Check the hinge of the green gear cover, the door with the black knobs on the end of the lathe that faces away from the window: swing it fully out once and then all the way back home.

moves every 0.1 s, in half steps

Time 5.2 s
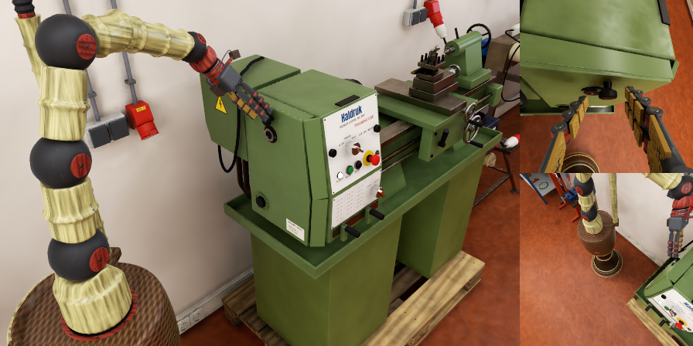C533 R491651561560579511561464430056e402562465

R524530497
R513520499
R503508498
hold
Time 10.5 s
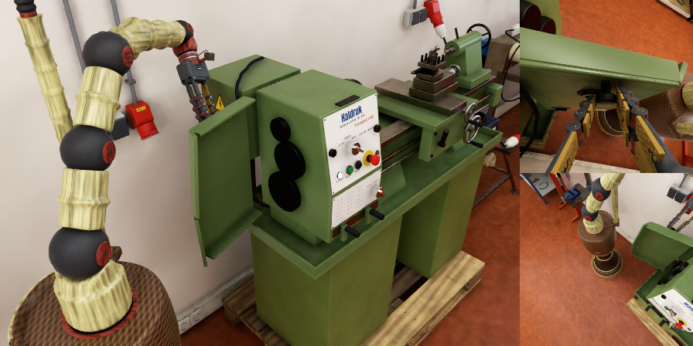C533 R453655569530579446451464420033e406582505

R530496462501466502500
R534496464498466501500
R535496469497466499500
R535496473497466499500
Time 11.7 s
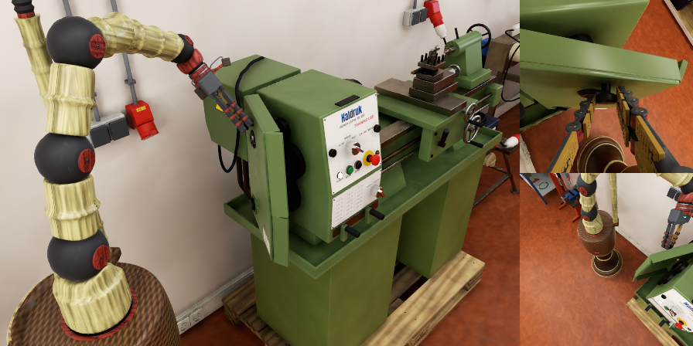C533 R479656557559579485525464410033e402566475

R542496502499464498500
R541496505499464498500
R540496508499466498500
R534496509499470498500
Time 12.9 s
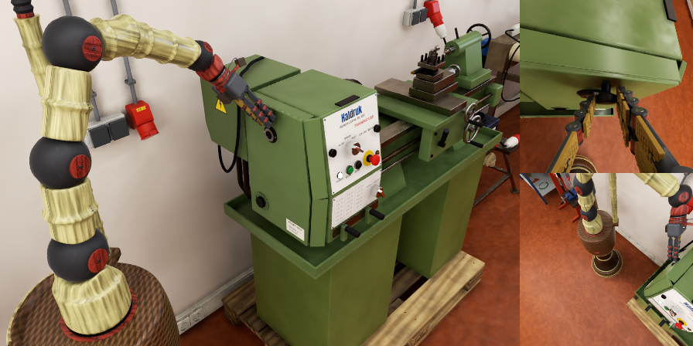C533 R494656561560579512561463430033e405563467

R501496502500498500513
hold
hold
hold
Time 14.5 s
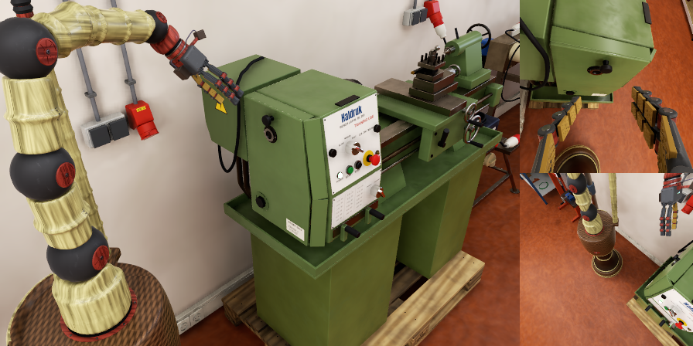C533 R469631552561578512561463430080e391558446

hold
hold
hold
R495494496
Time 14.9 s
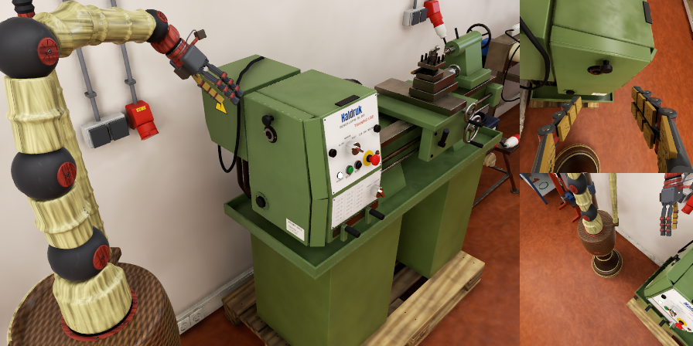C533 R469632552561579512561463430080e391558446

R494494494
hold
hold
hold
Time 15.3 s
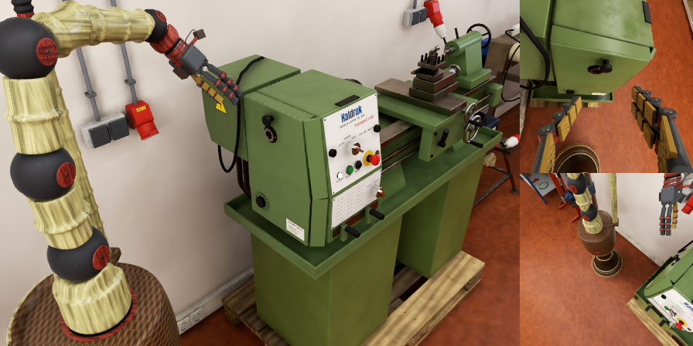C533 R469631552561579512561463430080e391558446

hold
hold
hold
hold
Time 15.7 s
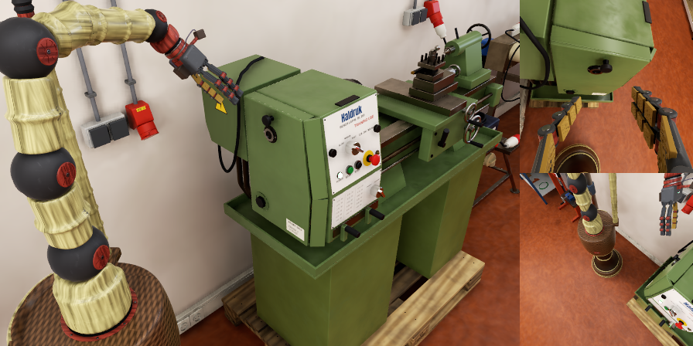C533 R469631552561579512561463430080e391558446

hold
hold
hold
hold
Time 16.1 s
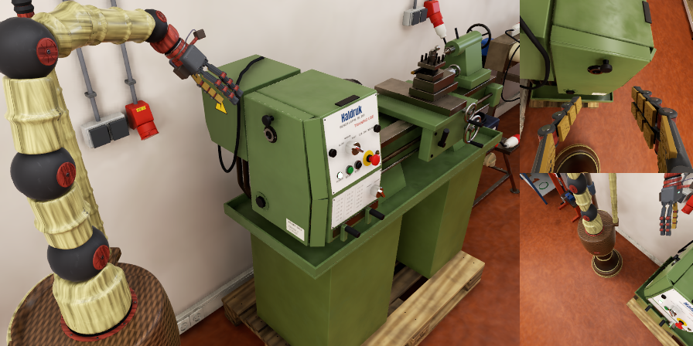C533 R469631552561579512561463430080e391558446

done
